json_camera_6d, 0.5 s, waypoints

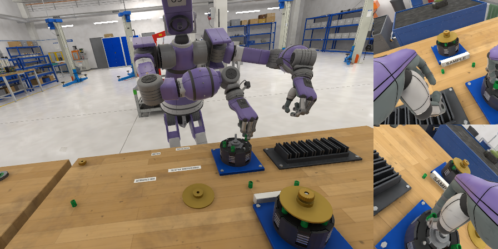R 220 40 673, 8 91 40, 32 36 -88, 2, tips 16 33 124, 16 57 126, 7 45 63, -10 43 56. L 364 -32 652, -29 88 38, -7 -41 91, 7, tips 18 -31 106, 18 -63 108, 6 -43 74, -10 -40 66. Base. Camera 440, -9 -91 -41
{"right": {"position": [0.220, 0.040, 0.673], "rotation": [0.944, -0.199, 0.262, 0.319, 0.358, -0.878], "gripper": 0.002, "thumb": [0.016, 0.033, 0.124], "index": [0.016, 0.057, 0.126], "middle": [0.007, 0.045, 0.063], "ring": [-0.010, 0.043, 0.056]}, "left": {"position": [0.364, -0.032, 0.652], "rotation": [-0.954, -0.241, -0.178, -0.067, -0.410, 0.910], "gripper": 0.007, "thumb": [0.018, -0.031, 0.106], "index": [0.018, -0.063, 0.108], "middle": [0.006, -0.043, 0.074], "ring": [-0.010, -0.040, 0.066]}, "base": [0.000, 0.000, 0.000]}

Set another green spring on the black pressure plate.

{"right": {"position": [0.222, 0.054, 0.679], "rotation": [0.946, -0.179, 0.271, 0.317, 0.332, -0.889], "gripper": 0.000, "thumb": [0.016, 0.040, 0.122], "index": [0.017, 0.050, 0.124], "middle": [0.007, 0.045, 0.063], "ring": [-0.010, 0.042, 0.056]}, "left": {"position": [0.364, -0.032, 0.652], "rotation": [-0.953, -0.236, -0.190, -0.080, -0.408, 0.909], "gripper": 0.007, "thumb": [0.018, -0.031, 0.107], "index": [0.018, -0.062, 0.108], "middle": [0.006, -0.044, 0.073], "ring": [-0.010, -0.041, 0.065]}, "base": [0.000, 0.000, 0.000]}
